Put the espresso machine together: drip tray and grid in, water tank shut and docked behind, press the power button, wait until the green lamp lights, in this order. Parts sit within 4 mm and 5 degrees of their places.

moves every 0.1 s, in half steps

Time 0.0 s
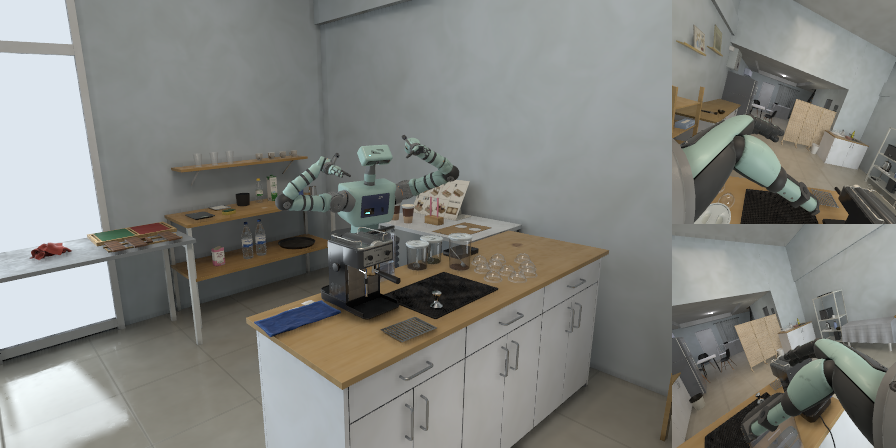C514 R509579815582538457462482410081t513490603i518589604m503590605e428615840 L598557820453534419420523556080t513510603i518411604m503411605e658590887

R502496504 L502498504
hold
Li501500500
Lm501500500
Li502500500m502500500
L500496504
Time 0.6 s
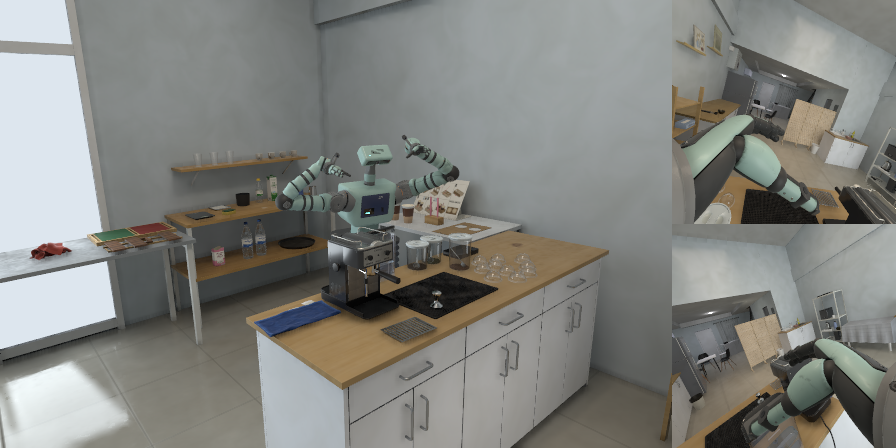C514 R510579815582538457462482410081t513490603i518589604m503590605e428614840 L598557820453534419420522556080t513510603i519411604m505411605e658591887

hold
hold
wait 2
R500492504 L500492504e502494506
R499480507e499486503 L499478507e502472516
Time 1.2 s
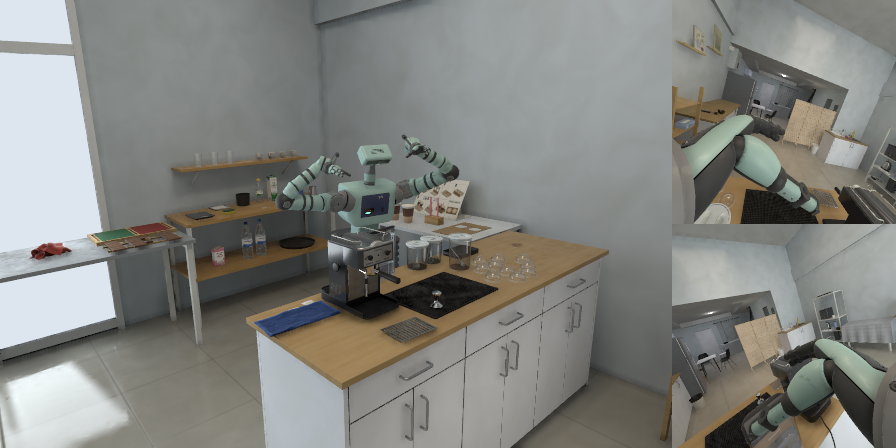C514 R510578815582538457462482409081t513490603i518589604m503590605e428614840 L598556820453534419420522556080t513510603i520411604m505411605e658590888

R497466510e498470505 L497462510e501456528
R497454510497500499500e497460508 L499452509497500499500e498450527
R500448506e497452508 L501448508e496450523
R502450504e496450510 L502452504e497452519
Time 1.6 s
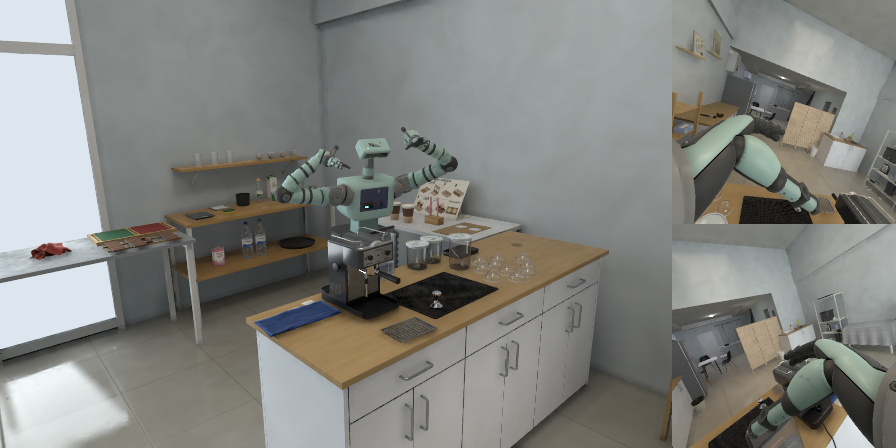C514 R509567817583537457462481410081t513490603i518589604m503590605e428605842 L597545821453534418421524556080t513510603i520411604m505411605e657578893

R501454502e494454511 L503456501e496456517
R502458499e496458510 L503460501e496460512
R502462499e497460508 L503462501e496462510
R501460502e497458508 L503460501e496460510
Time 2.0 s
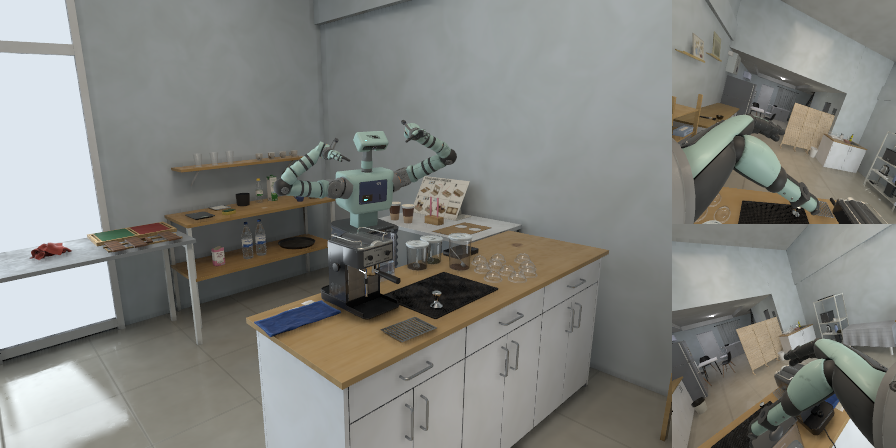C514 R509558816582537457462481410081t513490603i518589604m503590605e427595844 L598537820453534419420524556080t513510603i520411604m505411605e656568896

R502458504e495458509 L503460501e497460510
R501458502e497456508 L502460504e497458510
R501462502501500502500e496458506 L502462504501500502500e497460510
R503470501e496464506 L503470501e499464509
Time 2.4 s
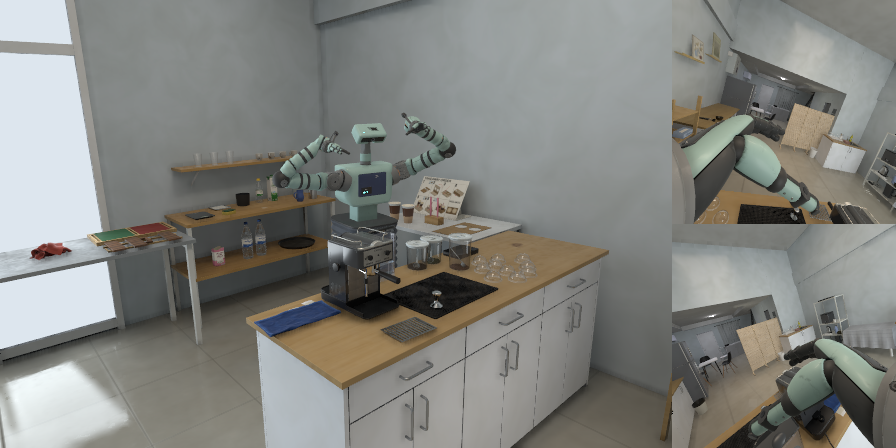C514 R509550816582537457462481410081t513490603i518589604m503590605e426586845 L598528820452534419420523556080t513510603i520411604m505411605e655559899

R503482501 L504484498e499480503
R503494501 L504496498e500496500
hold
hold
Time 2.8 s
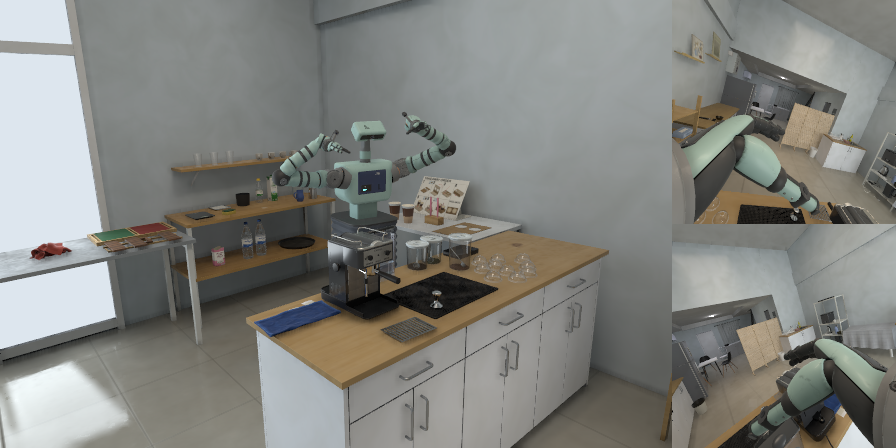C514 R510549815582538457462481410081t513490603i518589604m503590605e425583846 L598528819452534419420522556080t513510603i520411604m505411605e656557899

hold
hold
L512512502502504495500t500495501i500508501m500506500
L525532498504508490500t500489501i500514501m500511500
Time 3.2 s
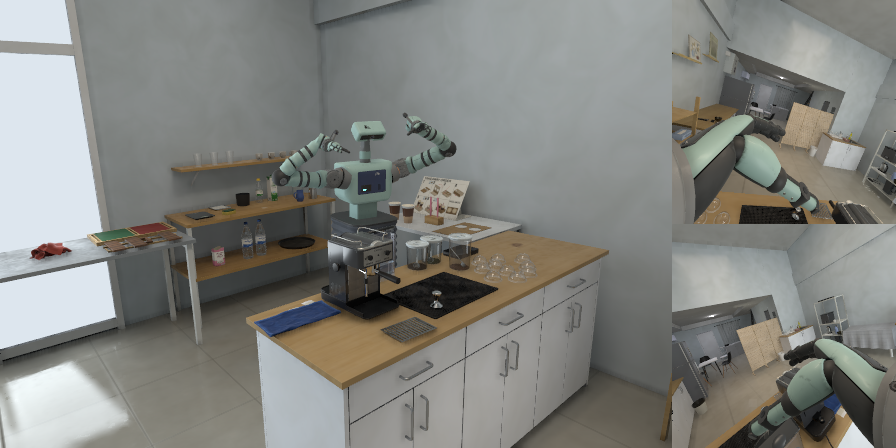C514 R509549815582537457462481410081t513490603i518589604m503590605e425583846 L599530819452536420422524558080t513508604i520416605m505413605e657558900

L541554494504512488500t500488501i500514501m500512500
L552574494505514485500t500487500i500511500m500512500
L556584499504514483500t500489500i500511500m500512500
L554586504504514483500t500488500i500511500m500512500
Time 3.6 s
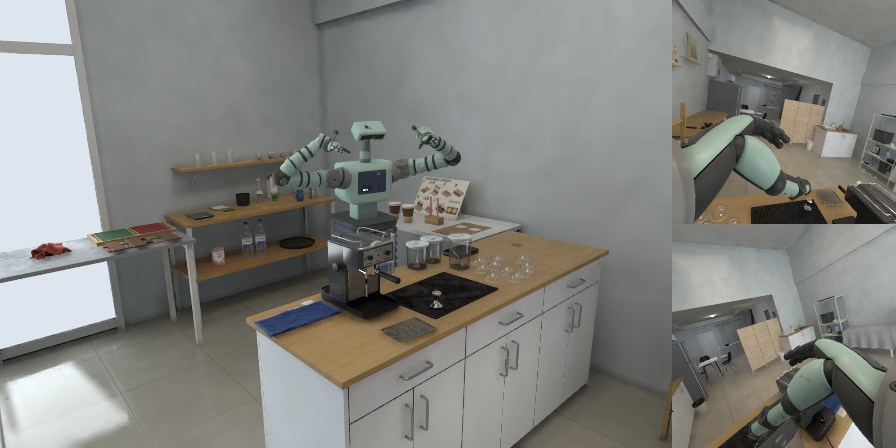C514 R510549815582538457462481410081t513490603i518589604m503590605e425583846 L611548817449545427432531566051t513493605i520431606m505429605e665571907

L549586508502512484500t500487500i500511500m500512500
L545588510501510487500t500489500i500511500m500512500
L544590512499506487500t500490500i500506500m500510500
L543592515499504487500t500497500i500505500m500505500
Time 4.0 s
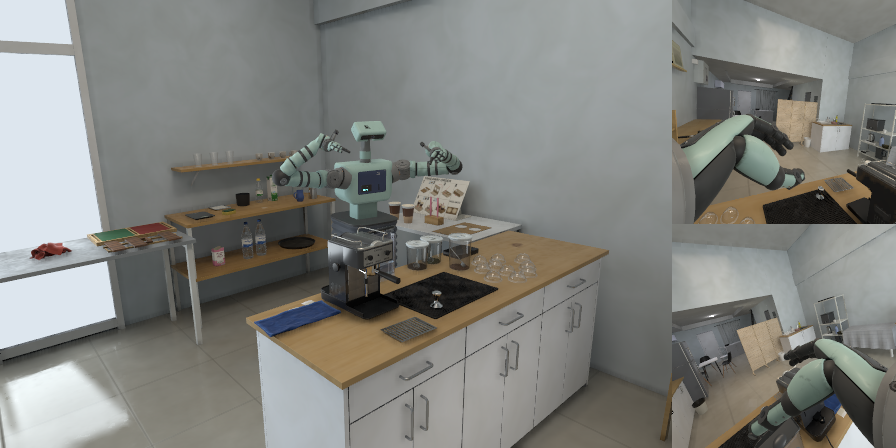C514 R510549815582538457462481410081t513490603i518589604m503590605e425583846 L621569819449550430440538571026t513481605i520442606m505442605e671585919

L540592518499504487500t500497500m500503500
L540592523499502487500i500503499
L538592525499498487500t500493499i500505499m500505499
R499496503 L535592527499494487500t500499500i500501500m500501500
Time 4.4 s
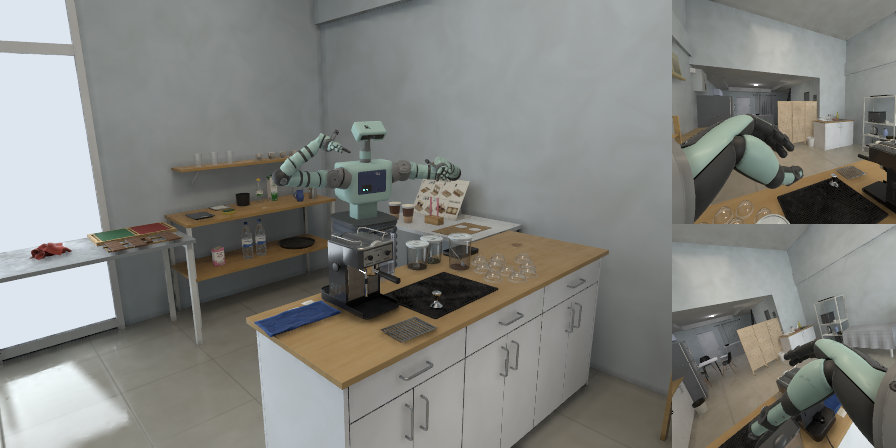C514 R510549815582538457462481410081t513490603i518589604m503590605e425583846 L630591824454554430444544570018t513477604i520446605m505445605e672597932

L532592530498492486500t500499500i500499500e495544552
L530592531501492487500
L529592534503490486500
L527592534504486483500
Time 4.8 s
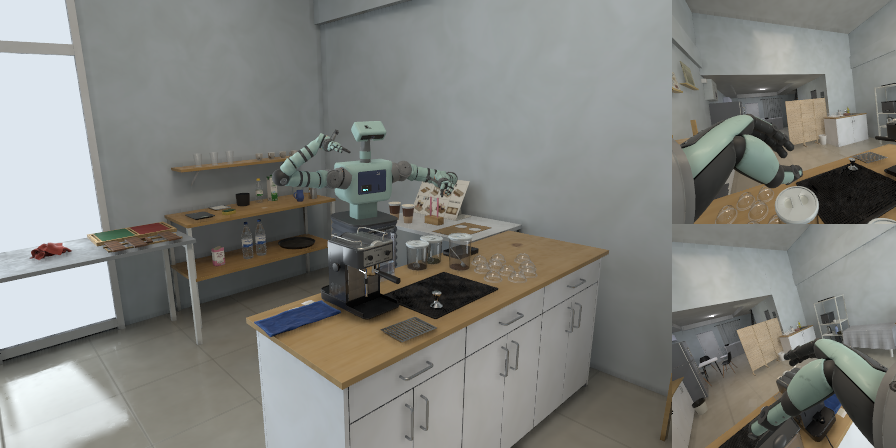C514 R510549815582538457462481410081t513490603i518589604m503590605e425583846 L637612831466559427444550566020t513477605i520445605m505444605e671608944

L526590537507486484500
L524590538508484484500
L522590538510484481500e478542537
L522590538511484480500e479534534
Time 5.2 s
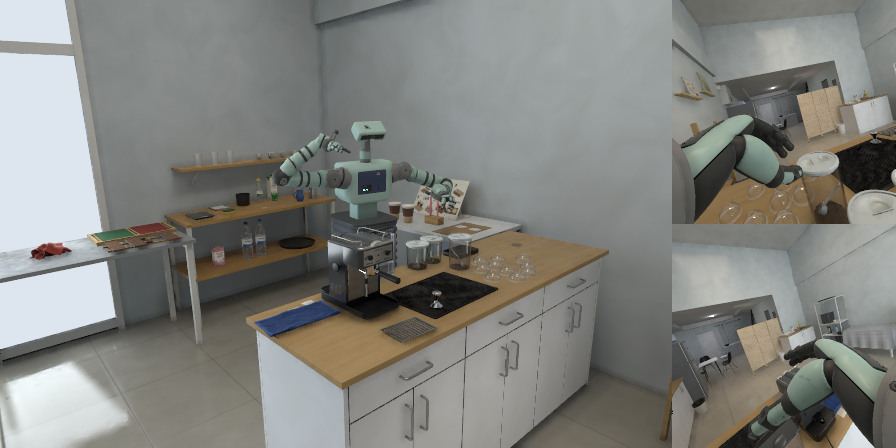C514 R510549815582538457462481410081t513490603i518589604m503590605e425583846 L644634839483567428444554563020t513477605i520445605m505444605e666619953

L520588539516482481500
L518590540520480479500
L519590542521482478500
L519590542522484480500e479528517
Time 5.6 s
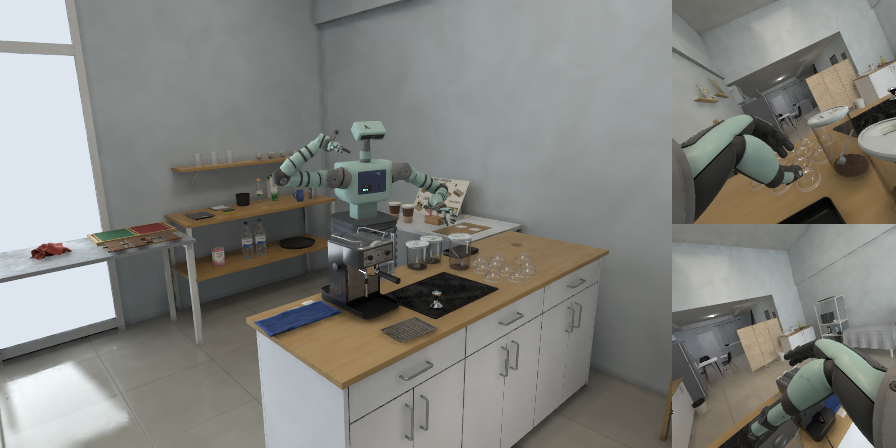C514 R510549815582538457462481410081t513490603i518589604m503590605e425583846 L649655848504578437444554563020t513477605i520445605m505444605e661627959

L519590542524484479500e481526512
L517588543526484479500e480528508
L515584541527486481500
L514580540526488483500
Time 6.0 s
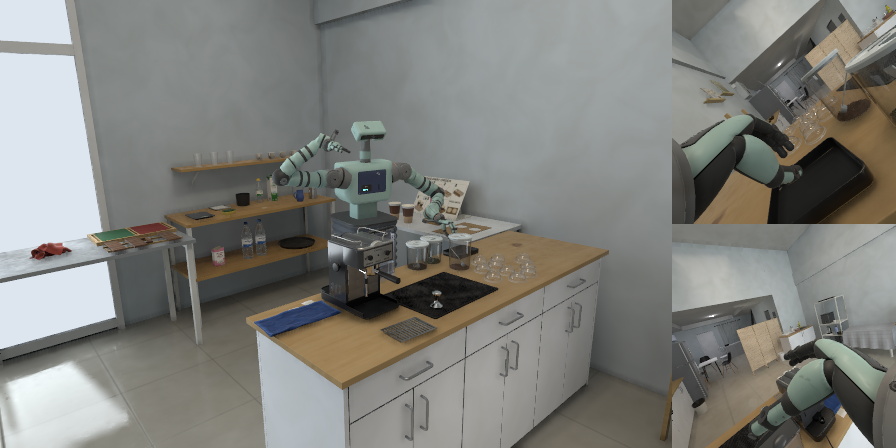C514 R510549815582538457462481410081t513490603i518589604m503590605e425583846 L653675858523586455445550567020t513477605i520445605m505444605e656633962

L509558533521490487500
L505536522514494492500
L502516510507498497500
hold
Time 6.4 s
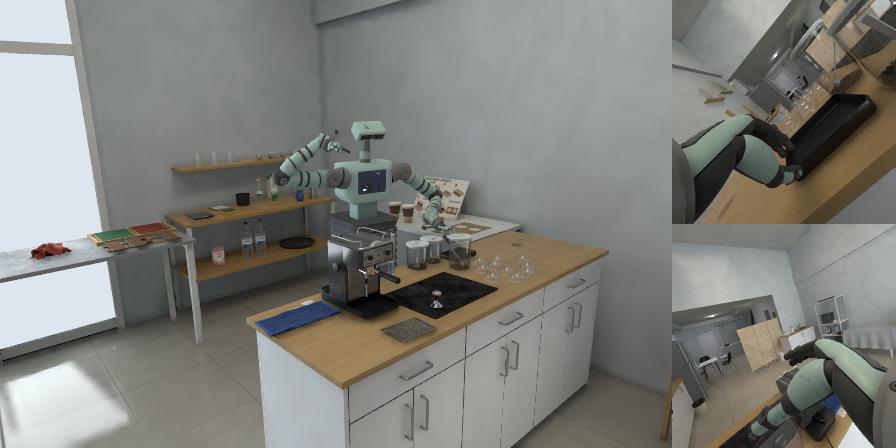C514 R510549816582538457462481410081t513490603i518589604m503590605e425583846 L655683862529588463445547569020t513477605i520445605m505444605e653637963

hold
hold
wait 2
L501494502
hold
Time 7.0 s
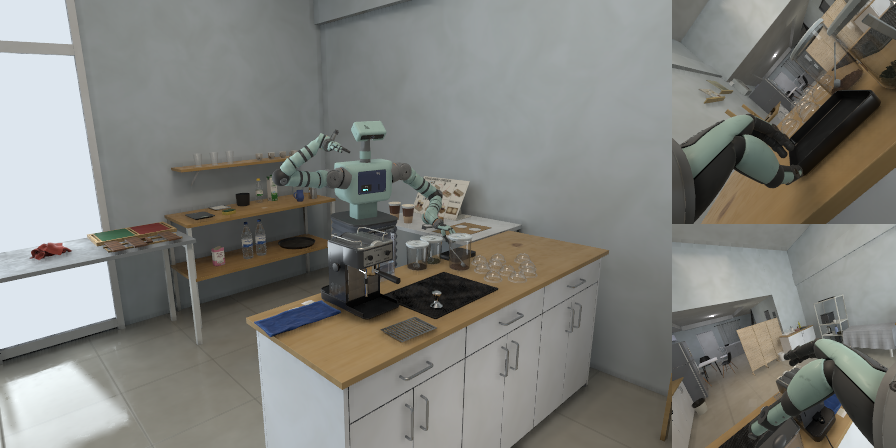C514 R510549815582538457462481410081t513490603i518589604m503590605e425583846 L655682862529588463445547569020t513477605i520445605m505444605e653637963

hold
hold
L494490491499502507500
L486484477498504512500e511494480
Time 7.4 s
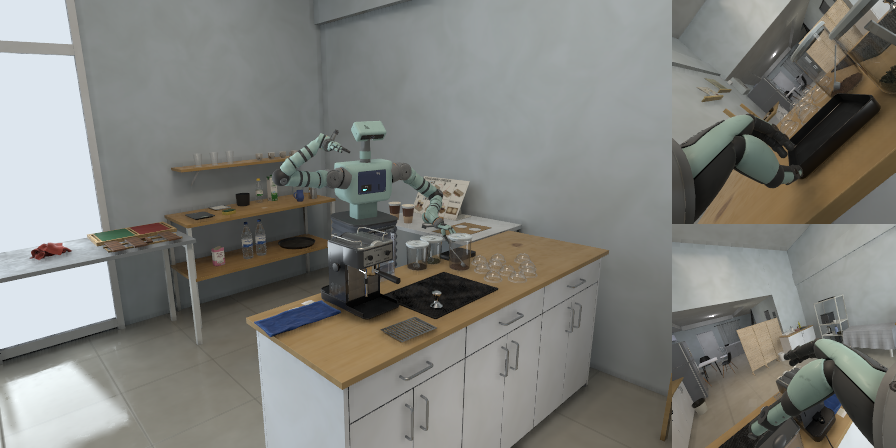C514 R510549816582538457462481410081t513490603i518589604m503590605e425583846 L654681860526589463444545569020t513477605i520445605m505444605e654637962

L473482455500504506500e503514455
L464484437502500499500e490538437
L473500449501498493500
L489516468501496491500
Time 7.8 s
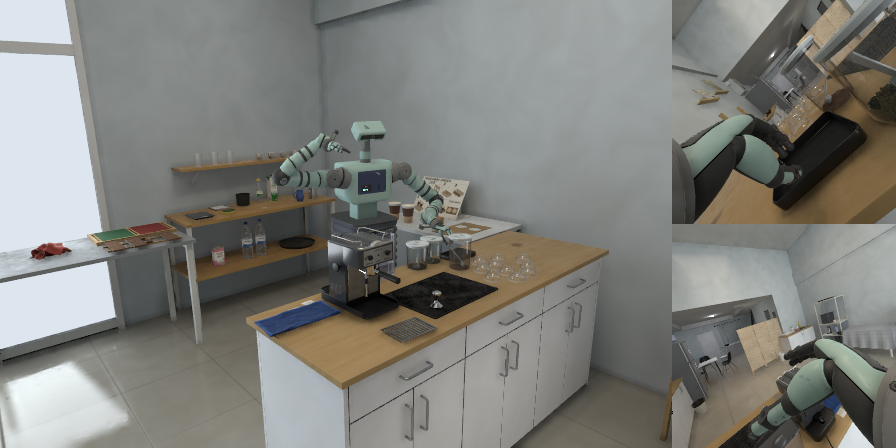C514 R510549815582538457462481410081t513490603i518589604m503590605e425583846 L648680849528589464444546569020t513477605i520445605m505444605e652642951

L497512486500496494500
hold
hold
hold
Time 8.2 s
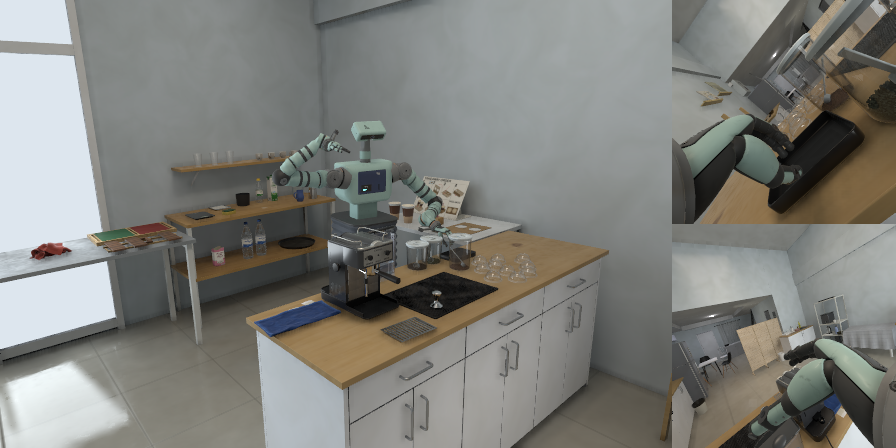C514 R510549816582538457462481410081t513490603i518589604m503590605e425583846 L648682848530588464444547569020t513477605i520445605m505444605e650645949

hold
hold
L502510499
L504524500
L503526501
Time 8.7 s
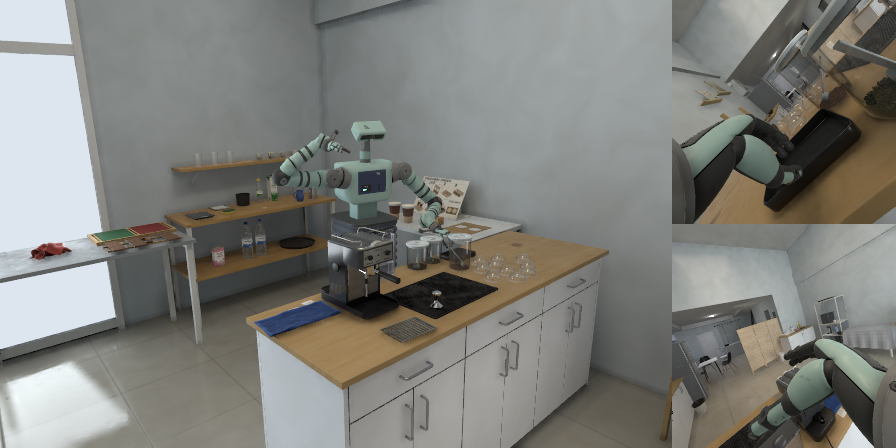C514 R510549815582538457462481410081t513490603i518589604m503590605e425583846 L648685848530588464444547569020t513477605i520445605m505444605e649646949

L501524502
L499522503
L499518503
L501510502
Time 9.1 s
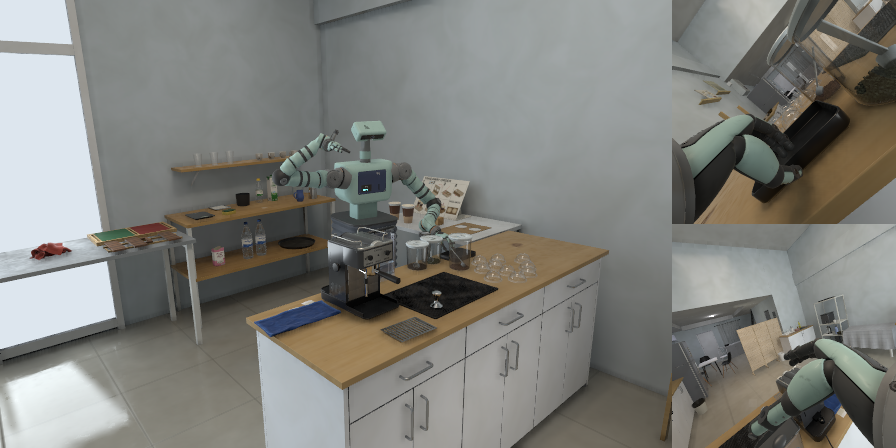C514 R510549815582538457462481410081t513490603i518589604m503590605e425583846 L648690848530588464444547569020t513477605i520445605m505444605e648647949

hold
hold
hold
Lt500495500i500504500m500505500
hold
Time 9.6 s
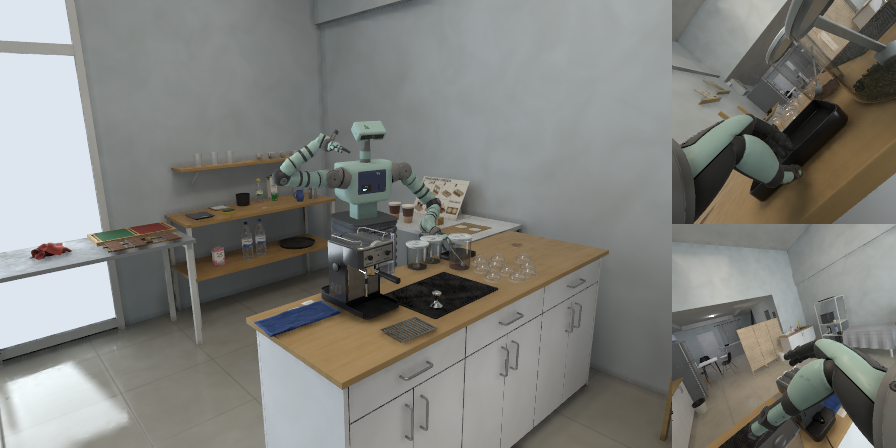C514 R510549815582538457462481410081t513490603i518589604m503590605e425583846 L648691848530588464444547569016t513476605i520446605m505446606e648647949

Lt500495500i500504500m500505500
Lt500495500i500504500m500505500
Lt500495500i500504500m500505500
Lt500495500i500504500m500506500
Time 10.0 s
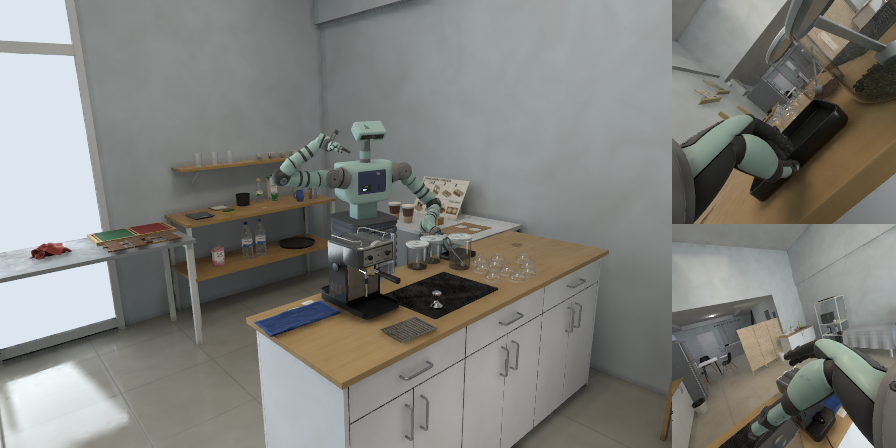C514 R510549815582538457462481410081t513490603i518589604m503590605e425583846 L648691848530588464444547569005t513470605i520451605m505452606e648647949

Lt500495500i500505500m500506500
Lt500495500i500504500m500505499
Lt500500499i500505500m500500499
Lt500496498i500501499m500503498
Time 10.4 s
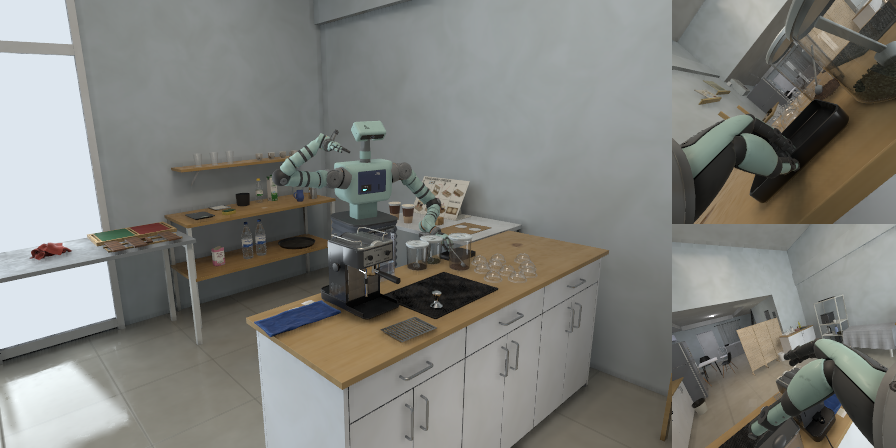C514 R510549815582538457462481410081t513490603i518589604m503590605e425583846 L648690848530588464444547569002t513468605i520454606m506454606e648647949

Lt501490496i499504498m499507497
Lt501483494i498506497m499509496
Lt502482493i498507497m499509495
Lt501492497i499503499m500504498
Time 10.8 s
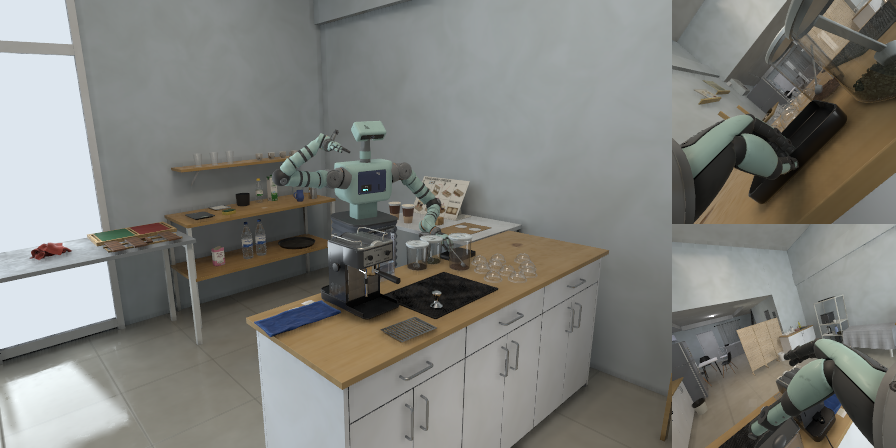C514 R510549815582538457462481410081t513490603i518589604m503590605e425583846 L648691848530588464444547569000t513466604i520454605m505455606e648647949

Lt500502500i501500500m501500500
Lt500503500i500499500m500499500
Lt500503500i500498500m500498500
Lt500503500i500498500m500497500
Lt500503500i500497500m500497500
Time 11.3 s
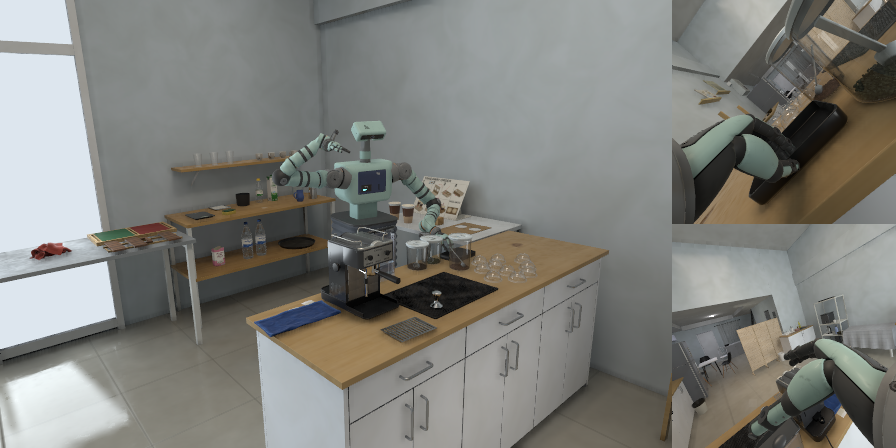C514 R510549815582538457462481410081t513490603i518589604m503590605e425583846 L648691848530588464444547569004t513470604i520452605m506453606e648647949

Lt500505500i500495500m500493499
hold
hold
Lt500501500i500498500m500499500
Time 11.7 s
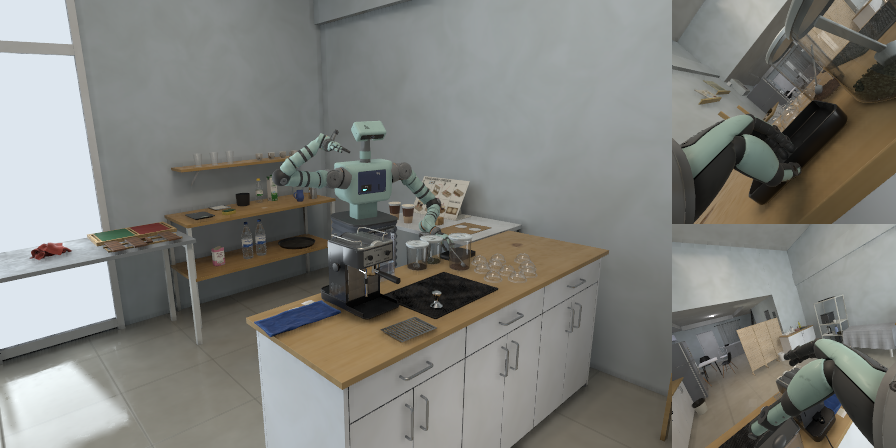C514 R510549815582538457462481410081t513490603i518589604m503590605e425583846 L648691848530588464444547569015t513474604i520448605m506447605e648647949

hold
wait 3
L500498500
L498502496
L496504495498500501500
